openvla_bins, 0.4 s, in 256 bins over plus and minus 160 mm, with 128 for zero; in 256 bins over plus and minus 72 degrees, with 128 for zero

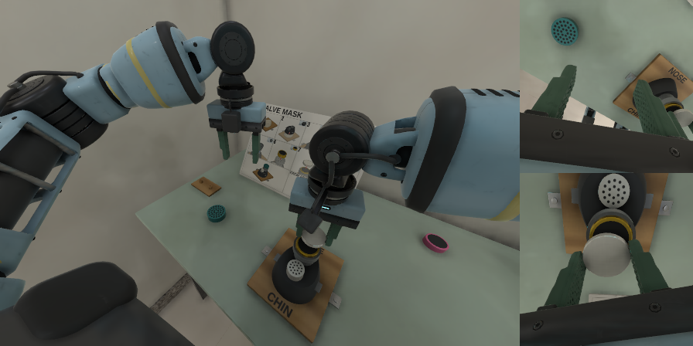R 112 126 356, 1 80 60, -93 -21 29, 48. L -46 -42 417, 0 80 60, 97 14 -19, 63. Base. Camera 448, 0 -80 -60

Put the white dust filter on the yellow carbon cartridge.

123 131 129 128 128 128 88 128 128 128 128 128 128 146 128 128 128
